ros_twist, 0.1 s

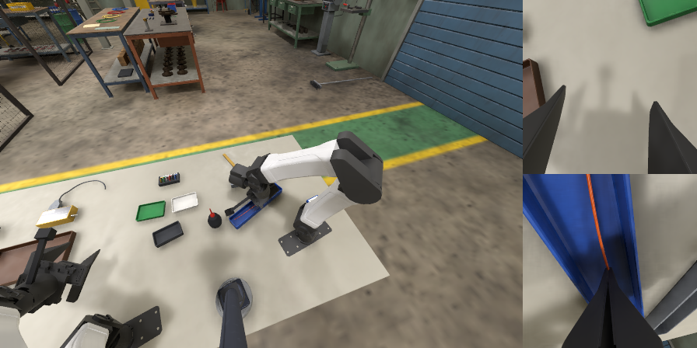R 250 -198 23, 28 -29 -92, 94 25 21, 0. L 296 330 120, 69 -15 -71, -55 -74 -38, 75. Camera -92 -37 642, 57 -31 -76, -47 -88 0

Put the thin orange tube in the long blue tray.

right_twist: {linear: {x: 0.000, y: 0.000, z: 0.000}, angular: {x: 0.00, y: 0.00, z: 0.00}}
right_gripper: {position: 0.014}
left_twist: {linear: {x: 0.000, y: 0.000, z: 0.000}, angular: {x: 0.00, y: 0.00, z: 0.00}}
left_gripper: {position: 0.075}
